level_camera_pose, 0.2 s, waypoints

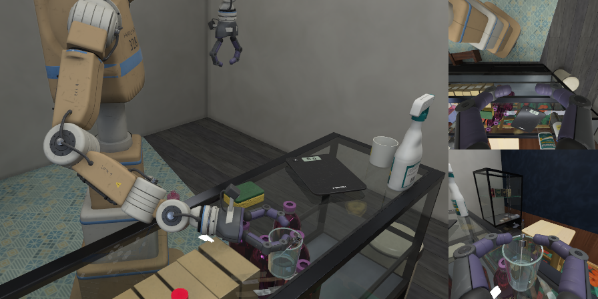R 143 484 608, 99 7 -10, -10 0 -100, 32, tips 0 -26 130, 0 23 130. L 13 323 1283, 0 100 0, 71 0 70, 36, tips 0 27 130, 0 -26 130. Camera 585, 1 45 89, 100 -2 0
R536621402599507490490500400032t500500500i500500500 L503581571500600500571500570036t500500500i500500500

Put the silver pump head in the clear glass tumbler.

R536621402599507490490500400045t500494500i500508500 L503581571500600500571500570037t500501500
